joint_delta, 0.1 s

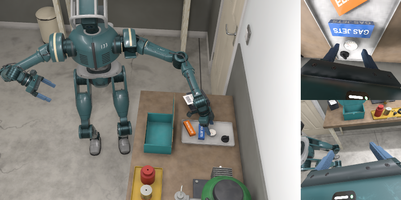R joints 31 66 -1 117 -60 86 -43, 375 -237 282, 14 78 -60, 99 -10 10, 110. L joints 81 63 -92 55 71 -68 63, 533 627 54, 17 36 -92, -90 43 0, 69. Torso joints 351. Base. Camera 1681 133 1547, -68 9 -73, 12 99 1

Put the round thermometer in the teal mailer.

L482481503457508519486500 B500500500
